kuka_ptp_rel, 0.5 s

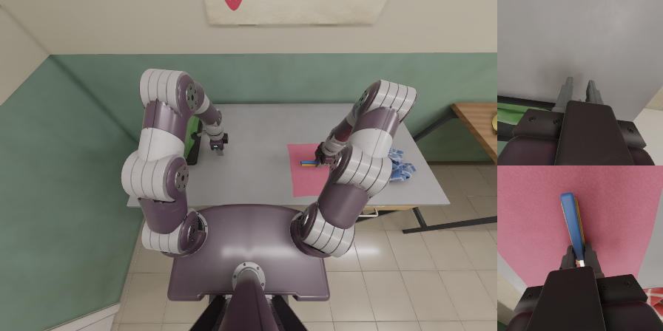R joints 25 47 10 105 0 17 -116, 412 -356 822, 1 0 -100, 100 0 1, 21. L joints -8 31 23 98 0 28 -83, 447 135 884, 1 0 -100, -100 1 -1, 28. Torso joints 705. Base. Head 0 62. Camera 7 -1 1561, 47 0 -88, 0 -100 0

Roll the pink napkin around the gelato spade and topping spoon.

R: PTP_REL {A1 0.05, A2 0.35, A3 0.28, A4 -0.02, A5 0.06, A6 -0.46, A7 0.23}
R: GRIP(17.0)
